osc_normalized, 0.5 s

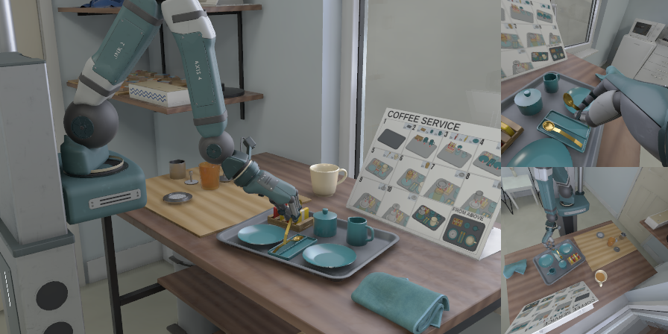R 412 -243 97, 46 15 -87, 31 -95 0, 0, tips 16 37 124, 16 56 125, 6 44 69. Base. Camera -328 -1204 586, 53 80 -29, 83 -56 -2

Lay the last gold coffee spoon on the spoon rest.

[0.047, 0.000, -0.208, -0.001, -0.064, -0.020, 1.00, 0.000, 0.000, 0.000, 0.000, 0.000, 0.000, 0.000, 0.000, 0.000, 0.000, 0.000, 0.000]
